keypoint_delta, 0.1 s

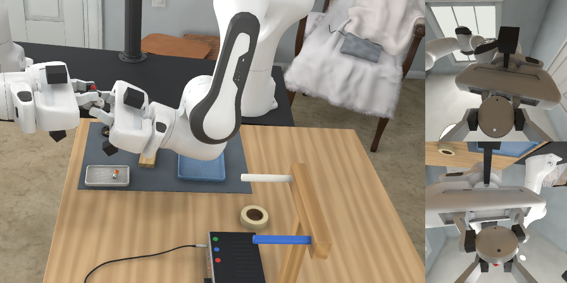R -183 551 889, 94 4 35, -35 1 94, 18. L -172 581 892, -92 -38 -12, 13 -1 -99, 44. Camera 784, 6 59 81, 99 -11 0

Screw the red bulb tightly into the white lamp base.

R502495496498507508495507507 L500500500499500510501500490
